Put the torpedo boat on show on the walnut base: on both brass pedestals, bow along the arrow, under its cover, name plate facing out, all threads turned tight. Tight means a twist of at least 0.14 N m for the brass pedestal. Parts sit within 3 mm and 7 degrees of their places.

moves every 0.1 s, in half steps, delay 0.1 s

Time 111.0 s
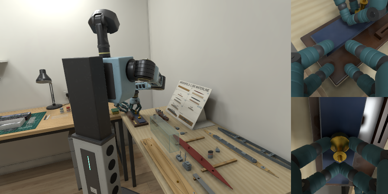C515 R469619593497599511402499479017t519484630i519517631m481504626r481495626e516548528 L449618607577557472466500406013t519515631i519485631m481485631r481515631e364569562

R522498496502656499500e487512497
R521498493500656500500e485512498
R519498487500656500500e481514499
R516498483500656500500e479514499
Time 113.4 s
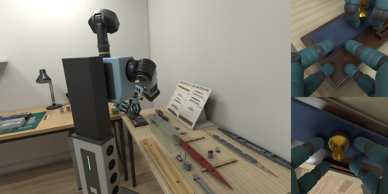C515 R467619586491599491570500429038t519473631i519528631m481523630r481477630e504562521 L449618607577557472466500406013t519515631i519485631m481485631r481515631e365569561

R503500497500472500500t500501500i500498501m500502501r500497501
R510498491500426500500i500497500 Lr500497500
R516498490500382500500
R521496493500356500500m500501500
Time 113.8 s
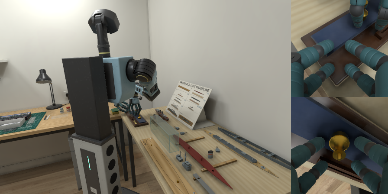C515 R468619585495599489589500454036t519474631i519526631m481525631r481475631e505561522 L449618607578557472466500406013t519515631i519485631m481485631r481515631e364569561

R522496496500348500500e511472520
R523498500500346500500e513472519
R522498505500344500500e515472517
R521498509498344501500e514476513
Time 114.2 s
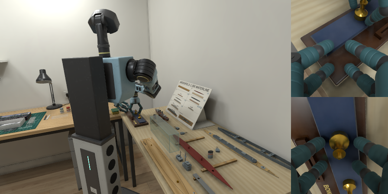C515 R472619585505599489592500539035t519474631i519526631m481525631r481474631e507557525 L449618607577557472466500406013t519515631i519485631m481485631r481515631e364569561

R518498514498344501500e513478511
R515500517498344501500e515480511
R509500520500344500500
R504500522500344500500
